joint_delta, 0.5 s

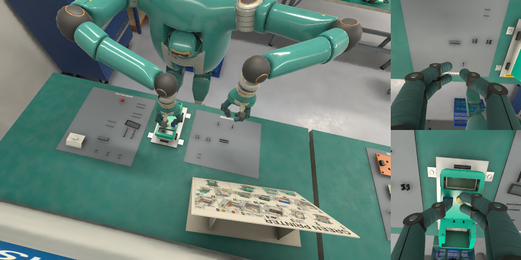R joints 115 33 -93 93 -80 72 -16, 454 22 78, 0 0 -100, 13 -99 0, 11, tips 0 -14 145, 12 14 146, -12 14 146. L joints 105 86 -79 122 -77 84 -31, 411 262 168, 0 0 -100, 0 -100 0, 12, tips 0 15 146, 12 -14 147, -12 -14 147. Torso joints 441. Base. Camera 815 155 761, -46 -3 -89, -21 98 8

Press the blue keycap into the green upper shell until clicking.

R484492490493484488502503t500497502i500499500m500500499 L501498500496501501499501t500500500i500500500m500501500 B500500500
